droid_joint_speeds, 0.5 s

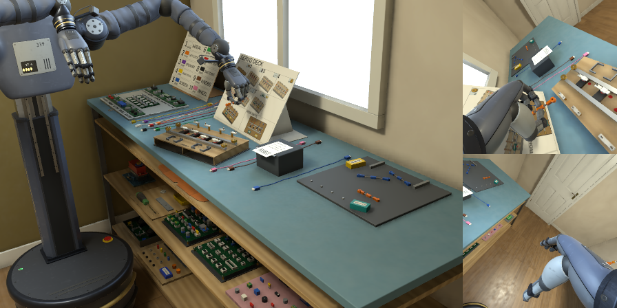R joints 113 8 -86 108 78 -96 99, 435 73 1168, 0 0 -100, 100 0 0, 96, tips 15 -12 123, 21 106 124, 4 106 125, -13 107 122, -28 104 102. L joints 33 105 -64 92 117 -25 -20, 402 626 946, -1 0 -100, -100 -8 1, 0, tips 19 -36 106, 19 -55 107, 6 -45 65, -10 -42 57, -21 -41 52. Torso joints 727. Base. Camera 1979 -342 1544, -79 47 -40, 53 85 -5

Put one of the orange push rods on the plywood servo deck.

[0.00, 0.00, 0.00, 0.00, 0.00, 0.00, 0.00, 0.00, 0.000, 0.000, 0.000, 0.000, 0.000, 0.000, 0.000, 0.000, 0.000, 0.000, 0.000, 0.000, 0.000, 0.000, 0.000, 0.13, -0.02, -0.10, -0.04, 0.16, -0.08, -0.30, 1.00, 0.000, 0.000, 0.000, 0.000, 0.000, 0.000, 0.000, 0.000, 0.000, 0.000, 0.000, 0.000, 0.000, 0.000, 0.000, 0.000, 0.000, 0.000, 0.000]
